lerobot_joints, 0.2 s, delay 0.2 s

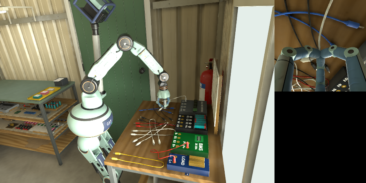R joints -21 35 103 -4 37 32, 458 183 48, 0 -1 -100, 99 -13 0, 0, tips 0 -7 132, 6 5 132, -5 4 132. Torso joints 299. Base. Camera 714 -1019 711, -33 86 -39, 94 32 -9
{"j1.pos": -21.3, "j2.pos": 35.2, "j3.pos": 102.5, "j4.pos": -4.1, "j5.pos": 36.9, "j6.pos": 31.7, "grip.pos": 0, "thumb_x.pos": 0.0, "thumb_y.pos": -6.6, "thumb_z.pos": 131.9, "index_x.pos": 6.3, "index_y.pos": 4.8, "index_z.pos": 132.4, "middle_x.pos": -4.5, "middle_y.pos": 3.5, "middle_z.pos": 131.7, "t1.pos": 299.0, "forward.pos": 0.0, "left.pos": 0.0, "turn_left.pos": 0.0}

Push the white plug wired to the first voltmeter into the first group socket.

{"j1.pos": -21.5, "j2.pos": 31.2, "j3.pos": 101.9, "j4.pos": -3.7, "j5.pos": 41.7, "j6.pos": 31.5, "grip.pos": 0, "thumb_x.pos": 0.0, "thumb_y.pos": 2.7, "thumb_z.pos": 125.4, "index_x.pos": -6.6, "index_y.pos": -3.6, "index_z.pos": 121.5, "middle_x.pos": 7.0, "middle_y.pos": -4.0, "middle_z.pos": 121.5, "t1.pos": 298.9, "forward.pos": -0.2, "left.pos": -0.1, "turn_left.pos": 0.0}
